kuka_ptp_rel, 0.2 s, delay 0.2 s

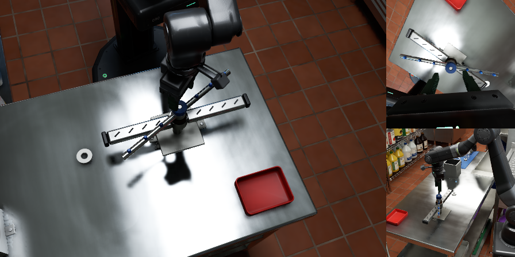R joints 17 34 79 1 66 134, 533 -207 207, 0 2 -100, 48 -88 -2, 58. Torso joints 479. Camera 894 -469 985, -32 28 -90, 52 85 8

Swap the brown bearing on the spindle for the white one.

PTP_REL {A1 0.06, A2 0.15, A3 -0.13, A4 -0.01, A5 0.00, A6 -0.06}
